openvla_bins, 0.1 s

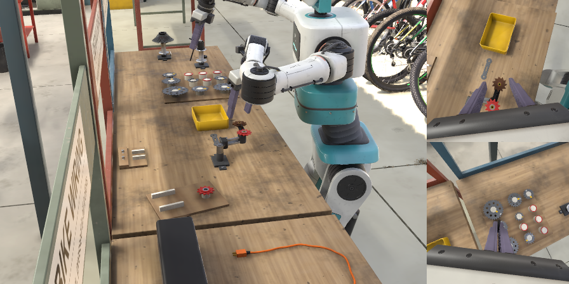R -84 -408 2262, -29 80 53, 38 -41 83, 4. L 87 -105 1826, -18 75 64, 82 -25 52, 64. Base. Camera 799, -2 -91 -42

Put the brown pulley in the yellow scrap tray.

128 128 128 128 128 128 1 128 131 129 128 128 128 128 128 128 128
